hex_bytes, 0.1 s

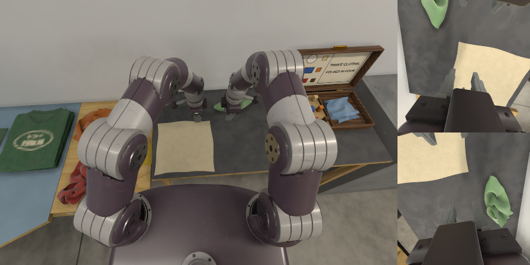R 134 715 507, -5 99 9, -7 -10 99, 39. L -7 715 496, 6 99 10, 8 10 -99, 39. Base. Head 0 60. Camera 830, 0 87 49, 100 0 0

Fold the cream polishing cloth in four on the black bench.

86178F83D81F7F880594871F86981C7CE7EE7FF949800800800800800
